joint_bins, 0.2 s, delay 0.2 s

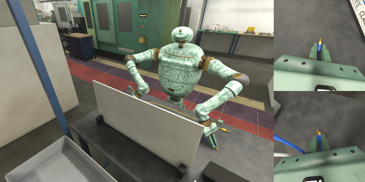R joints 102 20 -124 95 -152 101 -75, 556 -208 16, 40 -51 -76, -79 -61 -1, 13. L joints 105 48 -129 90 -151 88 -82, 555 456 16, 25 59 -76, 92 -40 -1, 15. Torso joints 306. Base. Camera 1230 405 701, -68 -52 -52, -60 80 -1

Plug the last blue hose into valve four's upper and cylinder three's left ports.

139 132 127 144 130 136 130 15 142 134 124 144 127 139 124 18 128 128 128 128
